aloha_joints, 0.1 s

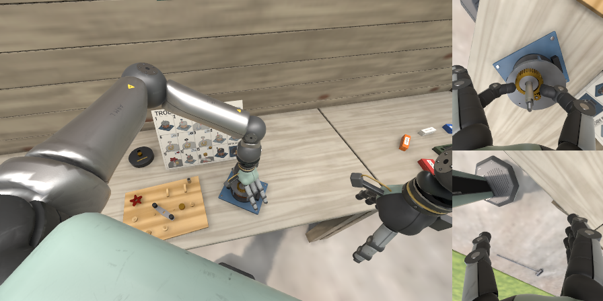R joints -40 128 53 144 -69 21 -169, 350 -236 1182, 0 1 -100, 97 -26 -1, 126, tips 0 -75 145, 23 74 147, 0 74 147, -23 74 147. L joints 89 20 -114 101 -66 -6 45, 469 75 957, 0 0 -100, 57 82 0, 36, tips 0 28 129, 23 -99 132, 0 -26 130, -23 -102 129. Torso joints 886. Base. Head 20 51. Camera 127 25 1607, 59 22 -78, 34 -94 0
[1.556, 0.350, -1.986, 1.761, -1.155, -0.096, 0.784, 0.29, 0.000, 0.028, 0.129, 0.023, -0.099, 0.132, 0.000, -0.026, 0.130, -0.023, -0.102, 0.129, -0.693, 2.242, 0.924, 2.508, -1.204, 0.371, -2.943, 1.00, 0.000, -0.075, 0.145, 0.023, 0.074, 0.147, 0.000, 0.074, 0.147, -0.023, 0.074, 0.147, 0.886, 0.000, 0.000, 0.000, 0.350, 0.890]

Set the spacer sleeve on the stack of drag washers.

[1.565, 0.353, -1.979, 1.772, -1.165, -0.090, 0.791, 0.29, 0.000, 0.028, 0.129, 0.023, -0.103, 0.129, 0.000, -0.026, 0.130, -0.023, -0.103, 0.130, -0.693, 2.242, 0.924, 2.508, -1.204, 0.371, -2.942, 1.00, 0.000, -0.075, 0.145, 0.023, 0.074, 0.147, 0.000, 0.074, 0.147, -0.023, 0.074, 0.147, 0.886, 0.000, 0.000, 0.000, 0.348, 0.890]
